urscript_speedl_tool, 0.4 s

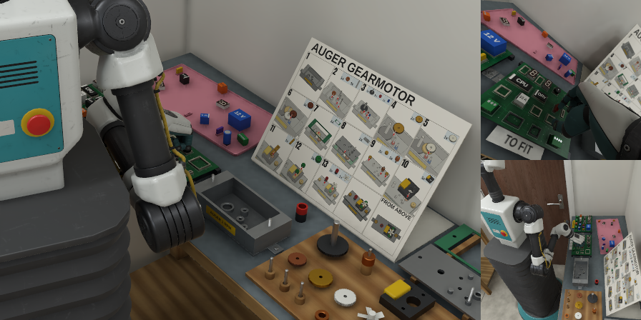R -91 992 1400, 1 100 2, 76 -2 65, 13, tips 15 26 124, 15 65 124, 7 44 74, -10 40 66, -21 39 60. Base. Camera 1039, 4 58 81, 100 -6 0

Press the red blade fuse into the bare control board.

speedl(in_tool([0.003, 0.002, -0.015, -0.01, 0.00, 0.00]), a=5)
rq_move(214)
set_thumb([0.000, 0.000, 0.000])
set_index([0.000, 0.002, 0.001])
set_middle([0.000, 0.000, 0.000])
set_ring([0.000, 0.000, 0.000])
set_little([0.000, 0.000, 0.000])
set_base([0.000, 0.000, 0.000])
